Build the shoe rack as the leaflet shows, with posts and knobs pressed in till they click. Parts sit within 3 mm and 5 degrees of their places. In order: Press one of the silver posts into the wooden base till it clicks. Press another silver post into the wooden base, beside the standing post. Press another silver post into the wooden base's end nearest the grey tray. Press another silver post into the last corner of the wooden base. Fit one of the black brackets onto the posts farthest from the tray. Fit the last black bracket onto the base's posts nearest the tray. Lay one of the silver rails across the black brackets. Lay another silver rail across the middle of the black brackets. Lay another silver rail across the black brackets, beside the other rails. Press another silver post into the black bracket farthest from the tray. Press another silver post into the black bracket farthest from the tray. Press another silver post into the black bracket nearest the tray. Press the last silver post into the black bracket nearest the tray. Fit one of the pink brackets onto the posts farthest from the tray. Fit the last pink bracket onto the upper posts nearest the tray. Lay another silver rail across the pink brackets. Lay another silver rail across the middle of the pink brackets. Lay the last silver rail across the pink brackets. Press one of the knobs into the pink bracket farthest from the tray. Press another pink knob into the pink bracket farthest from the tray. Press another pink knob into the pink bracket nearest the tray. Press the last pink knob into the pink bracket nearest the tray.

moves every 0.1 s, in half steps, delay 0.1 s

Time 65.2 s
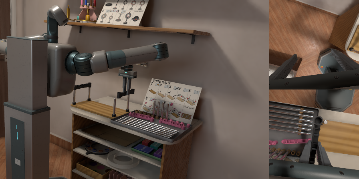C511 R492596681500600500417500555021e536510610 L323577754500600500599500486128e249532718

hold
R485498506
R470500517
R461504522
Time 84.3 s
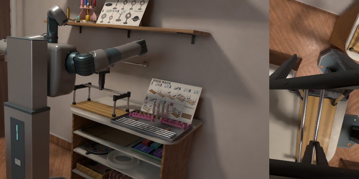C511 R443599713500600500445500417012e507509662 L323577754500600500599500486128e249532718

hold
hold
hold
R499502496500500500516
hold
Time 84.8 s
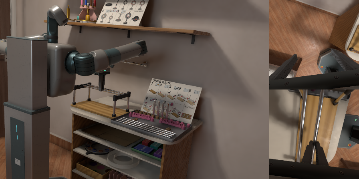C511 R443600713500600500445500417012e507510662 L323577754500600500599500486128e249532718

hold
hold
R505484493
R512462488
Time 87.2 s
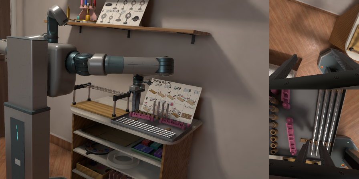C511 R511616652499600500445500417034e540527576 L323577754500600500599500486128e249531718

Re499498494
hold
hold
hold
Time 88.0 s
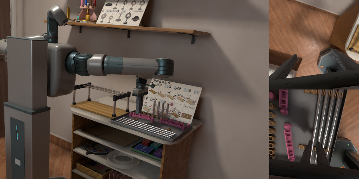C511 R517620648500600500445500417017e540529570 L323577754500600500599500486128e249532718

R585542448
R569548459
R544554473
R524556484e499510506
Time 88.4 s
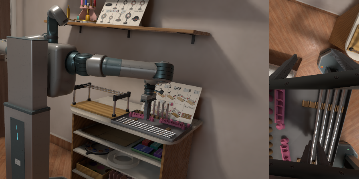C511 R531627640499600500445500416017e538533560 L323577754500600500599500486128e249532718

R509554493e504506516
R502548498
R500532498
hold
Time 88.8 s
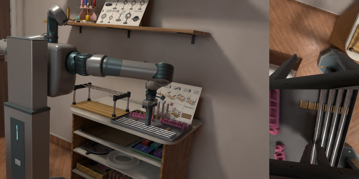C511 R533636639500600500445500417017e538534561 L323577754500600500599500486128e249531718

R500504498
hold
hold
R498498498500500500483
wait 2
R500498500
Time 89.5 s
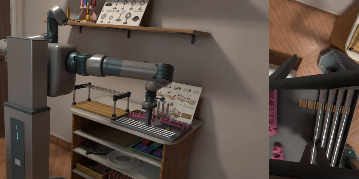C511 R532637639500600500445500417017e538535562 L323577754500600500599500486128e249531718

hold
hold
R500494498
R498466500
R496434501
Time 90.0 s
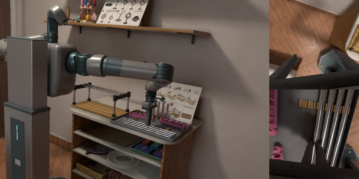C511 R533637639500600500445500417012e538535562 L323577754500600500599500486128e249531718

R491398505
R485376506
R481362509
R479360511e497466496
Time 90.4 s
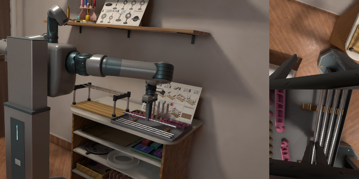C511 R532624640500600500445500417012e537532558 L323577754500600500599500486128e249531718

R476362514e501464506
R467372519e503460520
R444404533e509460543
R420438549e513458571
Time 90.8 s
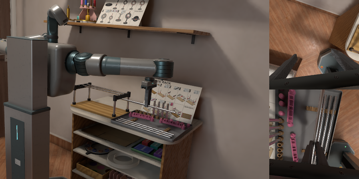C511 R528601642500600500445500417012e537527558 L323577754500600500599500486128e249531718

R399468564e515452597
R388484572
R382492575
R380496575
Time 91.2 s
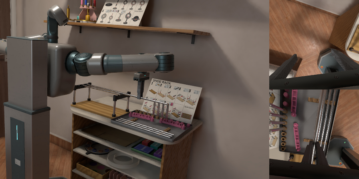C511 R513593652501600500445500417012e539520572 L323577754500600500599500486128e249532719

R378498575
R378498575e486464648
R378500575e477464651
R378498577e467464653
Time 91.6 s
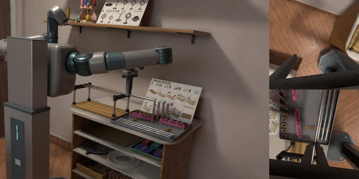C511 R494593665501600499445500417012e539513595 L323577754500600500599500486128e249532718

R380498575e458470650
R380498575e448476650
R380500575e440480647
R380500575e433484642
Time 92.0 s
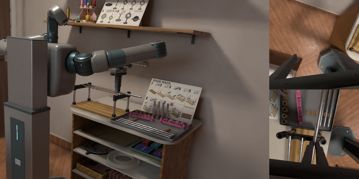C511 R474593678501600499445500417012e533508620 L323577754500600500599500486128e249532718

R380500575e426488637
R380500575e419492630
R384500572e414498623
R391500569e415498608
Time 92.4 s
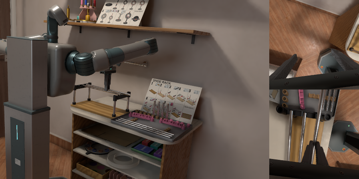C511 R454593691500600499445500417012e521505643 L323577754500600500599500486128e249531718

R413502554
R439506538
R467506519
R485506506
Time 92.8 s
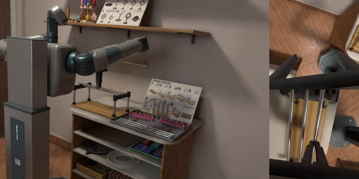C511 R438594701500600499445500417012e508504659 L323578755500600500599500486128e249531718

R496512501
R500522498
R500532498
R502532498
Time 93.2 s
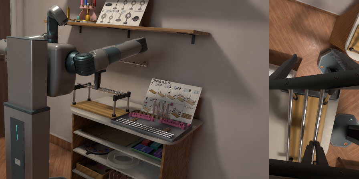C511 R436596703500600500445500417012e507506661 L323577754500600500599500486128e249531718

R501524496
hold
hold
hold
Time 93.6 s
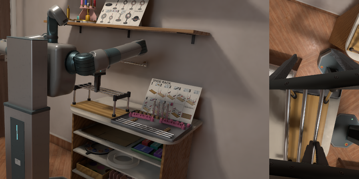C511 R436601703500600500445500416012e507509662 L323577754500600500599500486128e249531718

R500500498
R500500498500500500516
hold
hold
hold
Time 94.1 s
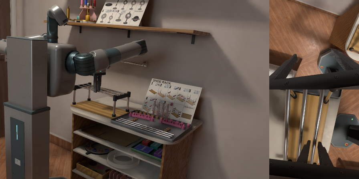C511 R436601703500600500445500416028e507509662 L323577754500600500599500486128e249532718

R504494497
R512474496
R526454496
R557452491
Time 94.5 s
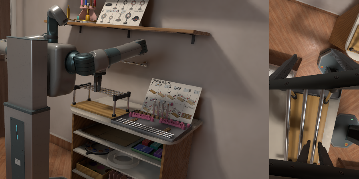C511 R437599703500600500445500417028e507509661 L323577754500600500599500486128e249532718

R591464488e554486433
R619480484e566496417
R635488483500500500512
R639492483
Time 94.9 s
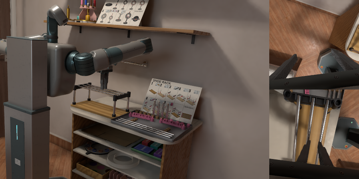C511 R452593701500600500445500416028e515506651 L323577754500600500599500486128e249531718

R641494482
R641496482
R641496482
R641498482e542516417
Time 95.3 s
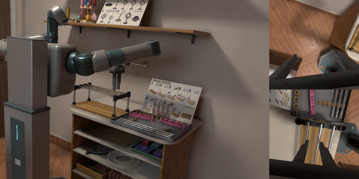C511 R475593699499600500445500416040e526508635 L323577754500600500599500486128e249532718

R641498482e535514422
R641502482e530514429
R639508483
R639514483
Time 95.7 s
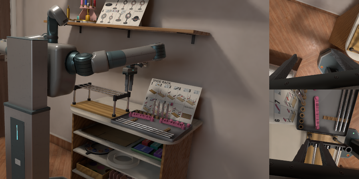C511 R498593696499600500445500416040e533511621 L323577754500600500599500486128e249532718

R639522483
R639526483
R639528483e513524464
R635528483
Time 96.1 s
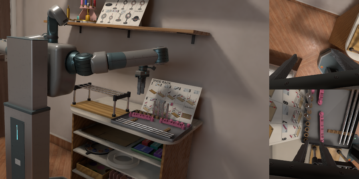C511 R521596694499600500445499416040e537516612 L323577754500600500599500486128e249531718

R631526484
R611522485
R585516489
R549508492
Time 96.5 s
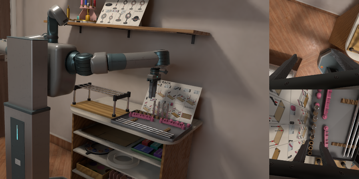C511 R542601691499600500445499417040e538520607 L323577754500600500599500486128e249531718

R524502496
hold
hold
hold
R500518498
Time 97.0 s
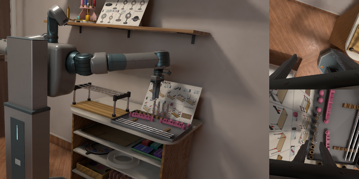C511 R546602691500600500445500416040e539521607 L323577754500600500599500486128e249531718

R497536496
R497558496
R497564496
R499558496
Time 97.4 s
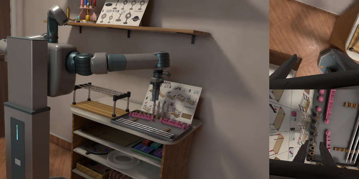C511 R546607691500600500445500417040e539523607 L323577754500600500599500486128e249531718

R499546496
R499526496e499510508
Re499500504
hold
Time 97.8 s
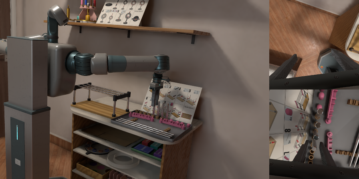C511 R546615690500600500445500417040e539527608 L323577754500600500599500486128e249532718

hold
hold
R500500498500500500460
hold
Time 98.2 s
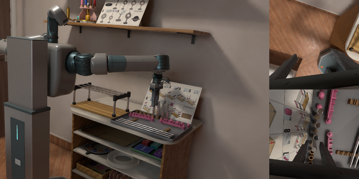C511 R546616690500600500445500417040e539527608 L323577754500600500599500486128e249532718

hold
hold
R498492498
R498466498
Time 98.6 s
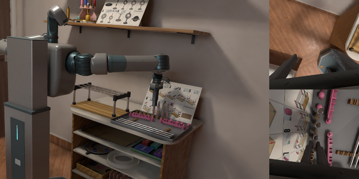C511 R546616690500600500445500417015e539527608 L323577754500600500599500486128e249532718

R492434501
R472418512
R443418527
R413434542
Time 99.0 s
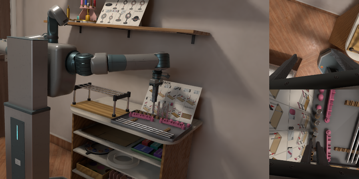C511 R544606691500600500445500417015e539523607 L323577754500600500599500486128e249532718

R395448553e481466560
R383460556e476468570
R378464559e473470575
R378464559e469472578
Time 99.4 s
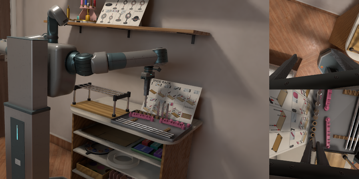C511 R527598700500600500445500417015e536518615 L323577754500600500599500486128e249532718

R378464559
R378466559
R376466560
R378466559
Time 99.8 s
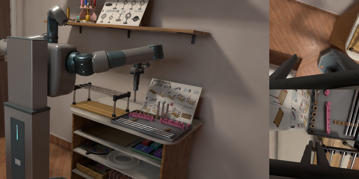C511 R507592711500600500445500417015e531513628 L323577754500600500599500486128e249532718

R378466559e445474589
R377468557e439470588
R378466559e433476591
R378466559e428476588
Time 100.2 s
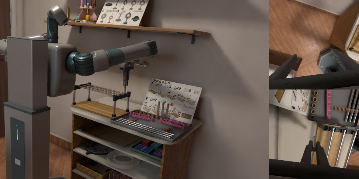C511 R486587721500600499445500417015e522508642 L323577754500600500599500486128e249532718

R378466559
R380466559
R377466557
R378466559
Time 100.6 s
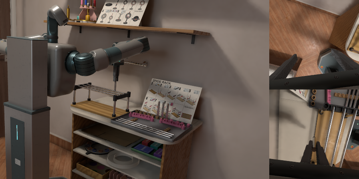C511 R466582732500600499445500417015e510504657 L323577754500600500599500486128e249532718

R378468559
R378468559
R378466559
R379466557
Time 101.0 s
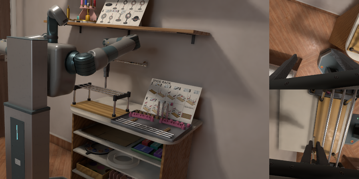C511 R446577742500600499445499417015e495502670 L323577754500600500599500486128e249532718

R379466557e380492563
R379468557
R383472556
R400480548
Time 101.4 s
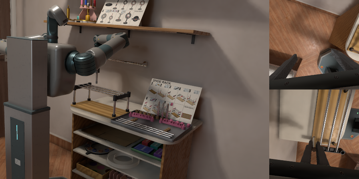C511 R426571752500600499445499417015e476501680 L323577754500600500599500486128e249532718

R423486536
R454492519
hold
hold
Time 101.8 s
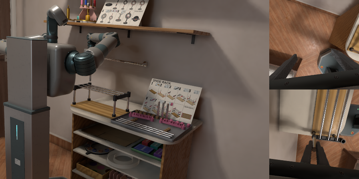C511 R413570758500600499445500416015e460502686 L323578754500600500599500486128e249532719

R500498498
hold
hold
R501514496
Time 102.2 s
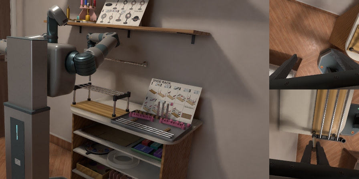C511 R413570759500600500445500417015e460502687 L323577754500600500599500486128e249532719

R501530496
R503544495
R502548498
R502548498
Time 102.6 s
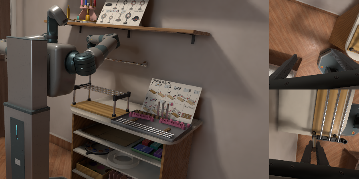C511 R413575759500600500445500417015e460504687 L323577754500600500599500486128e249532719

R501546496
R501536496
R501534496
R500520498
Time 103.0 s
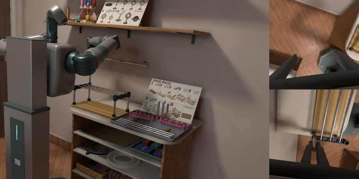C511 R413578758500600500445500417015e461506688 L323577754500600500599500486128e249531719

R500504498
R500494498
R501486496
R501484496
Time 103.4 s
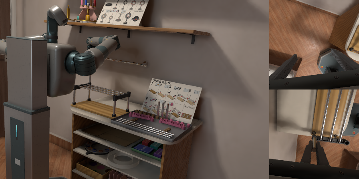C511 R413578759500600499445500417015e461507688 L323578755500600500599500486128e249532719

hold
hold
hold
hold
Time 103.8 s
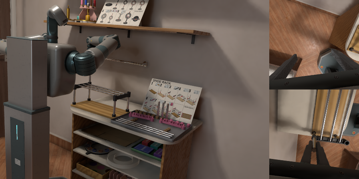C511 R413576758500600500445500417015e461506687 L323577754500600500599500486128e249532719

hold
R502506498
R501512496500500500521
R501514496
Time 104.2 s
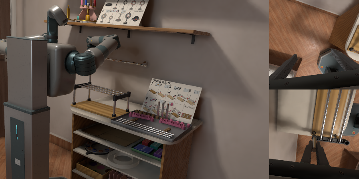C511 R413577759500600500445500417017e461506687 L323577754500600500599500486128e249532719

hold
hold
R500494498
R500466498
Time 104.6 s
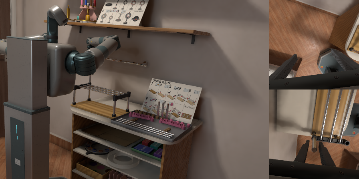C511 R413578758500600500445500417036e461507688 L323577754500600500599500486128e249532719

R502434498
R505414493
R511416490
R526442482
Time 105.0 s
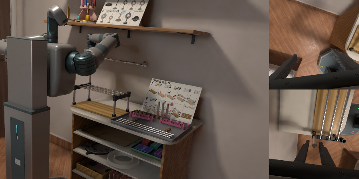C511 R414569758500600500445500417036e460503687 L323577754500600500599500486128e249532719

R545470475500500500504
R573500460e571488473
R597518449
R614528438
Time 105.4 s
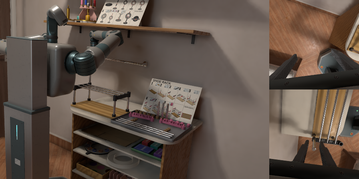C511 R422564754500600500445500417040e466498683 L323577754500600500599500486128e249532719

R619530433
R621532433
R622532435
R621534433
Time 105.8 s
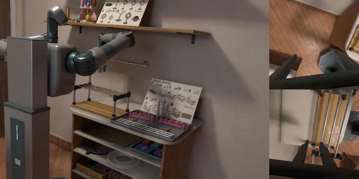C511 R441570744500600500445500417040e486498674 L323577754500600500599500486128e249532718

R621534433e597516431
R621534433
R622532435
R622532435
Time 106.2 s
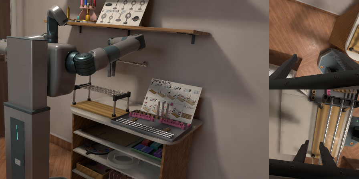C511 R461575734500600500445500417040e503501662 L323577754500600500599500486128e249532718

R622532435
R622532435
R622532435e566526419
R621534433e560524418
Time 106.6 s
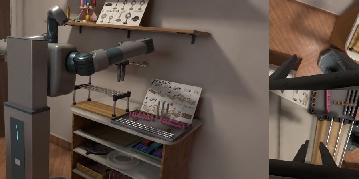C511 R481581723500600500445500416040e517505648 L323577754500600500599500486128e249532718

R623534435e556524417
R622534435e552528417
R622534435e546530420
R622534435e542530419
